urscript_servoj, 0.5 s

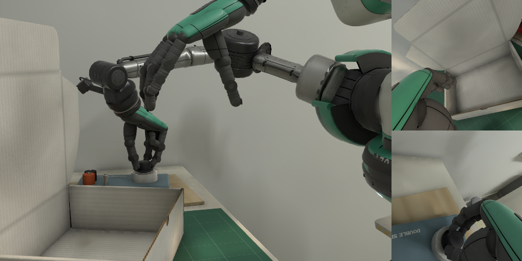R joints 130 41 -123 80 105 -117 169, 517 -333 74, 1 -1 -100, -75 -66 0, 20, tips 16 30 124, 24 64 125, 5 66 124, -10 43 56, -22 42 51. L joints 126 36 -75 113 83 -101 75, 464 49 244, -1 0 -100, -100 0 1, 96, tips 15 12 123, 21 -106 124, 4 -106 125, -13 -107 122, -28 -104 102. Torso joints 170. Base. Camera 560 661 296, -16 -98 -15, -99 16 -1
servoj([2.2682, 0.7212, -2.1428, 1.4005, 1.8267, -2.0354, 2.9505]) # right
rq_move(202) # right
set_thumb([0.016, 0.030, 0.124]) # right
set_index([0.024, 0.064, 0.125]) # right
set_middle([0.005, 0.066, 0.124]) # right
set_ring([-0.010, 0.043, 0.056]) # right
set_little([-0.022, 0.042, 0.051]) # right
servoj([2.1976, 0.6243, -1.3051, 1.9657, 1.4414, -1.7569, 1.3068]) # left
rq_move(0) # left
set_thumb([0.015, 0.012, 0.123]) # left
set_index([0.021, -0.106, 0.124]) # left
set_middle([0.004, -0.106, 0.125]) # left
set_ring([-0.013, -0.107, 0.122]) # left
set_little([-0.028, -0.104, 0.102]) # left
set_torso([0.170])
set_base([0.000, 0.000, 0.0000])

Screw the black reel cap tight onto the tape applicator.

servoj([2.3378, 0.7401, -2.1919, 1.5089, 1.7582, -1.9848, 2.7627]) # right
rq_move(194) # right
set_thumb([0.016, 0.028, 0.124]) # right
set_index([0.024, 0.065, 0.125]) # right
set_middle([0.005, 0.067, 0.125]) # right
set_little([-0.021, 0.042, 0.051]) # right
servoj([2.1985, 0.6256, -1.3039, 1.9676, 1.4425, -1.7578, 1.3076]) # left
set_base([0.000, 0.000, -0.0001])
